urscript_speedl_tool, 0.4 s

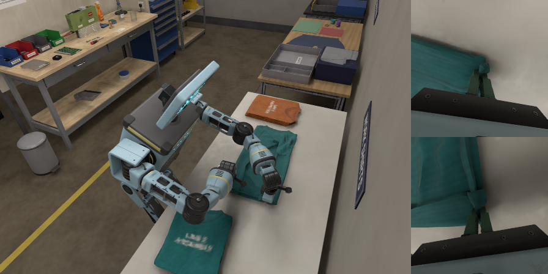R 94 1197 992, 10 98 19, -35 22 -91, 7. L 286 1197 908, 8 98 17, -41 19 -89, 6. Base. Camera 2013, -2 64 77, 100 3 0

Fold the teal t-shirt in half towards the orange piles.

speedl(in_tool([0.002, 0.000, 0.002, 0.00, 0.00, 0.00]), a=5) # right
rq_move(241) # right
speedl(in_tool([0.000, 0.000, 0.000, 0.00, 0.00, 0.00]), a=5) # left
rq_move(255) # left
set_base([0.000, 0.000, 0.000])
